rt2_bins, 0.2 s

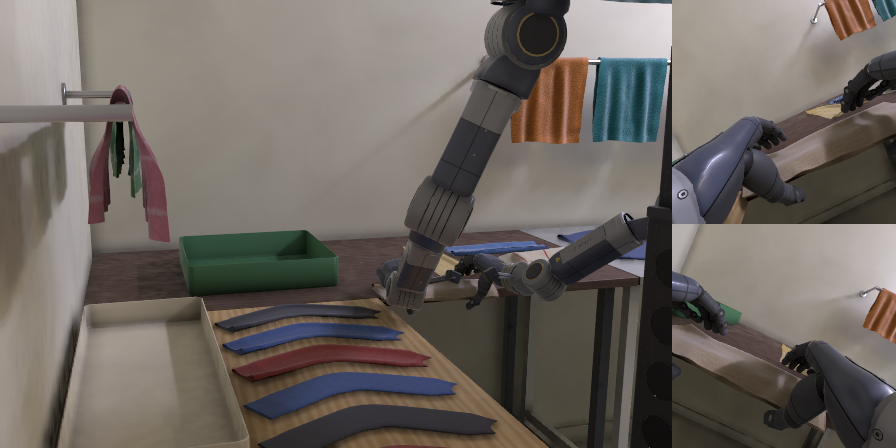R 490 14 2, 68 17 -71, 73 -14 67, 74, tips 15 2 124, 21 91 125, 4 91 125, -12 93 122, -27 91 109. L 517 156 3, 57 -41 -71, -73 14 -67, 75, tips 15 -1 125, 21 -91 125, 4 -91 125, -12 -91 121, -27 -90 109. Base. Camera -868 991 468, 89 -42 -19, -43 -90 0

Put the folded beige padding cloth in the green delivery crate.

0 127 129 132 128 128 128 115 128 132 128 128 124 128 128 124 128 128 124 128 127 123 128 126 128 132 128 128 128 105 128 125 127 128 132 128 128 132 128 128 133 128 128 132 128 128 128 128
